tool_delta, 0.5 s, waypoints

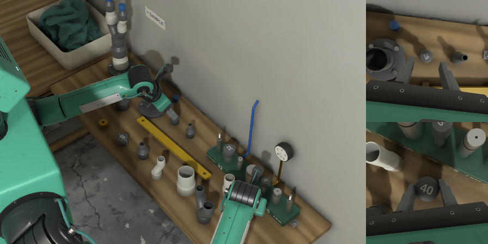R 168 1396 969, 12 89 43, 96 1 -29, 46. L -61 1361 1339, 38 89 25, 56 -1 -83, 49. Base. Camera 2190, -1 73 69, 100 1 0

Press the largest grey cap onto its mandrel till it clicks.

R581482450500501500490 L500500500 B500500500
